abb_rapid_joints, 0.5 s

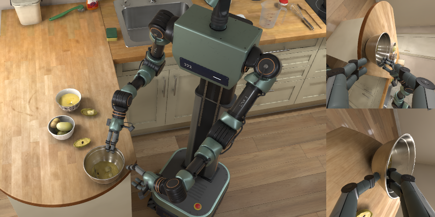R joints -16 13 120 19 -60 -9, 484 -239 78, 67 18 -72, 70 19 69, 0, tips 0 -9 143, 12 6 145, -12 6 145. L joints 39 -10 54 54 -93 92, 582 -55 158, -11 -87 -47, -6 -47 88, 61, tips 0 39 146, 12 -39 146, -12 -39 147. Torso joints 871. Camera 1249 416 1495, -58 -31 -75, -52 86 5
T_ROB_R: MoveAbsJ [-16.0,13.1,120.3,19.2,-60.1,-9.3], vmax, fine, tool0;
T_ROB_R: g_MoveTo 0.0;
T_ROB_R: Set_thumb [0.0,-9.4,143.3];
T_ROB_R: Set_index [11.5,5.8,145.5];
T_ROB_R: Set_middle [-11.5,5.6,145.4];
T_ROB_L: MoveAbsJ [38.6,-9.5,54.4,54.4,-93.1,91.9], vmax, fine, tool0;
T_ROB_L: g_MoveTo 60.7;
T_ROB_L: Set_thumb [0.0,39.3,145.8];
T_ROB_L: Set_index [11.5,-38.5,146.5];
T_ROB_L: Set_middle [-11.5,-38.5,146.5];
Set_torso [871.2];

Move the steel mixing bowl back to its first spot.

T_ROB_R: MoveAbsJ [-16.2,13.2,120.4,19.3,-59.7,-9.3], vmax, fine, tool0;
T_ROB_R: Set_thumb [0.0,17.8,125.6];
T_ROB_R: Set_index [11.5,-17.1,131.4];
T_ROB_R: Set_middle [-11.5,-18.0,132.2];
T_ROB_L: MoveAbsJ [38.8,-8.6,55.8,55.4,-94.6,93.0], vmax, fine, tool0;
T_ROB_L: g_MoveTo 60.4;
T_ROB_L: Set_thumb [0.0,39.2,145.8];
T_ROB_L: Set_index [11.5,-38.9,146.5];
T_ROB_L: Set_middle [-11.5,-38.1,146.5];
